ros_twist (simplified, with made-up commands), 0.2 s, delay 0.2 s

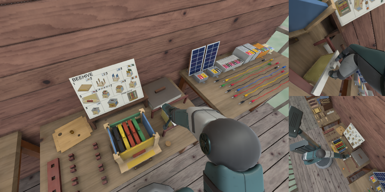R 265 578 131, 36 4 -93, -12 99 -1, 25, tips 15 19 124, 15 74 125, 6 44 74. Base. Head 70 53. Camera -34 243 873, 21 57 -80, 94 -35 0

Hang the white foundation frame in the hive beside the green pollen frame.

twist: {linear: {x: 0.000, y: 0.000, z: 0.000}, angular: {x: 0.00, y: 0.00, z: 0.00}}
gripper: {position: 0.015}
thumb: {thumb_x: 0.000, thumb_y: 0.011, thumb_z: 0.000}
index: {index_x: 0.000, index_y: -0.016, index_z: 0.000}
middle: {middle_x: 0.000, middle_y: 0.000, middle_z: 0.000}
cmd_vel: {linear: {x: 0.000, y: 0.000}, angular: {z: 0.00}}
head: {pan: 0.00, tilt: 0.00}
